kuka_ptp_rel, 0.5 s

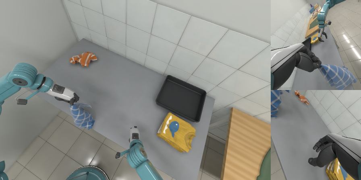R joints 113 49 -94 114 70 -63 47, 561 -154 903, 0 0 -100, 91 42 0, 34, tips 15 22 124, 21 71 125, 4 72 125. L joints 127 47 -77 88 117 -84 -17, 531 185 1103, 0 0 -100, -41 91 0, 0, tips 13 -42 123, 22 -47 125, 4 -47 124. Torso joints 170. Base. Camera 449 -164 1692, 45 16 -88, 46 -88 7

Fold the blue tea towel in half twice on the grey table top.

R: PTP_REL {A1 0.12, A2 0.10, A3 0.05, A4 0.36, A5 -0.08, A6 -0.16, A7 0.25}
R: GRIP(34.3)
L: PTP_REL {A1 0.11, A2 0.23, A3 0.08, A4 0.38, A5 0.05, A6 0.00, A7 0.19}
SET_base({forward 48.6, left 13.1, turn_left -12.77})
